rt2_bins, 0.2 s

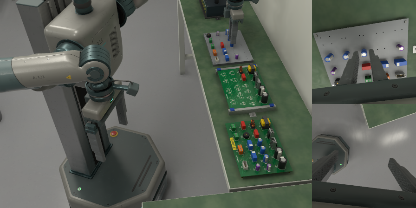R 386 -462 267, 0 0 -100, 0 -100 0, 128. L 527 414 51, 0 0 -100, 45 -90 0, 26. Base. Camera 805 -1031 1039, -32 65 -69, 93 37 -7

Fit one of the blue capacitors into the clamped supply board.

0 128 128 128 128 128 128 0 128 128 121 128 128 128 203 128 128 128
